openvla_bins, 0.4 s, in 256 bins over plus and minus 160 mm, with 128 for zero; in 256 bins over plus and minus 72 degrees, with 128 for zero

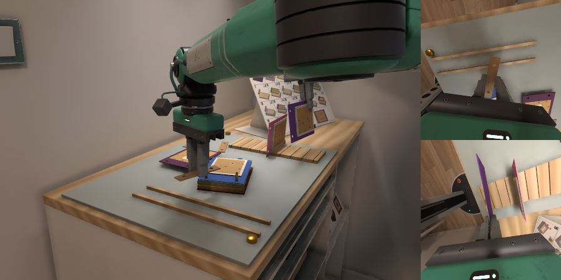R 283 -102 962, 14 98 14, -75 1 66, 4. L -26 60 685, 0 96 29, -63 -22 75, 21. Base. Camera 335, 0 -96 -29

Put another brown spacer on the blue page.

128 127 113 112 148 117 0 142 112 147 128 155 136 31 128 128 128
